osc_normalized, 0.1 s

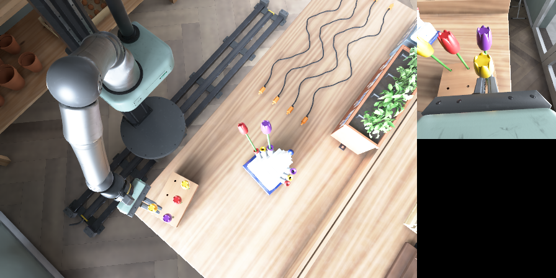R 479 -282 101, 77 13 -63, 18 -98 1, 5. Base. Camera 632 -172 1038, -18 20 -96, 77 64 -1

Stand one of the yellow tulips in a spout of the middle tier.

[0.000, 0.000, 0.025, 0.000, 0.000, 0.000, 1.00, 0.000, 0.000, 0.000]
